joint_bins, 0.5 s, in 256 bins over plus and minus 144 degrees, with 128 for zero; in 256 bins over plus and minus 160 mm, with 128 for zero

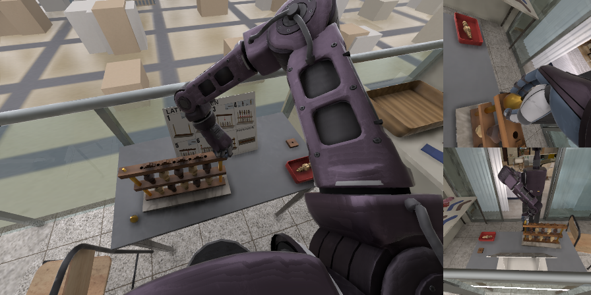R joints 113 13 -135 96 127 -81 -161, 416 -92 280, 6 6 -100, -75 -65 -8, 25, tips 13 19 104, 20 57 105, 5 57 105, -8 34 56, -18 33 50. Torso joints 811. Base. Head -15 54. Camera 122 -20 722, 56 -15 -81, -25 -97 0

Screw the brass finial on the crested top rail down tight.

128 129 128 127 130 128 131 12 134 166 103 125 107 118 127 108 116 128 128 126 129 129 126 128 128 128 128 128 128
